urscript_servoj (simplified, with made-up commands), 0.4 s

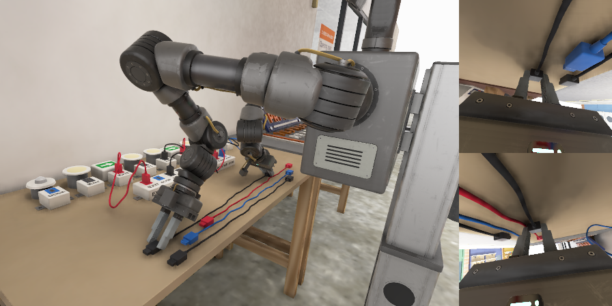R joints 101 -17 -142 108 -76 19 117, 386 -206 20, -5 -73 -68, 100 -8 0, 23. L joints 101 16 -147 129 -79 -12 110, 365 397 19, 0 65 -76, -100 -1 0, 24. Torso joints 746. Base. Camera -56 756 400, 53 -80 -28, -82 -57 7
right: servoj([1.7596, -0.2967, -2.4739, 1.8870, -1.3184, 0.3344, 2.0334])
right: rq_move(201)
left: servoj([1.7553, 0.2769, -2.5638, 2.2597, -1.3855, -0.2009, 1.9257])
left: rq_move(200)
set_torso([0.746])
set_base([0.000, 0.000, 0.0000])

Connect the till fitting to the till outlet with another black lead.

right: servoj([1.8168, -0.2765, -2.4288, 1.9387, -1.3230, 0.3514, 2.0459])
right: rq_move(254)
left: servoj([1.8203, 0.2901, -2.5352, 2.3042, -1.3874, -0.1533, 1.9142])
left: rq_move(254)
set_base([0.000, 0.000, -0.0001])
